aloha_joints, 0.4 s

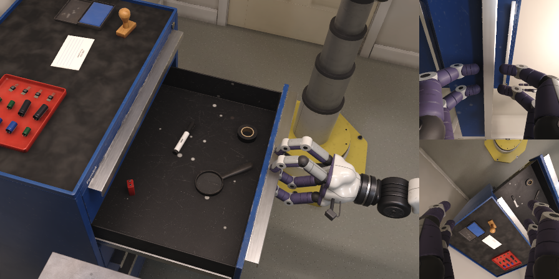R joints 131 37 -112 110 -59 84 153, 586 -224 1082, 2 1 -100, -3 100 1, 202, tips 29 -117 235, 29 116 235, -29 116 235, -29 -116 235. L joints 41 71 -94 110 -124 -39 -4, 594 298 711, 63 -77 0, 0 0 100, 45, tips 29 35 211, 29 -35 210, -29 -35 210, -29 35 210. Torso joints 557. Camera 1182 768 1740, -38 -49 -79, -82 57 5
[0.720, 1.245, -1.637, 1.927, -2.163, -0.674, -0.068, 0.22, 0.029, 0.035, 0.211, 0.029, -0.035, 0.210, -0.029, -0.035, 0.210, -0.029, 0.035, 0.210, 2.288, 0.652, -1.952, 1.916, -1.032, 1.466, 2.669, 1.00, 0.029, -0.117, 0.235, 0.029, 0.116, 0.235, -0.029, 0.116, 0.235, -0.029, -0.116, 0.235, 0.557]

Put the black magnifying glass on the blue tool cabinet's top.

[0.718, 1.319, -1.651, 1.966, -2.196, -0.672, -0.036, 0.18, 0.029, 0.031, 0.211, 0.029, -0.031, 0.211, -0.029, -0.032, 0.211, -0.029, 0.031, 0.211, 2.289, 0.655, -1.952, 1.916, -1.020, 1.478, 2.667, 1.00, 0.029, -0.117, 0.235, 0.029, 0.116, 0.235, -0.029, 0.116, 0.235, -0.029, -0.116, 0.235, 0.557]
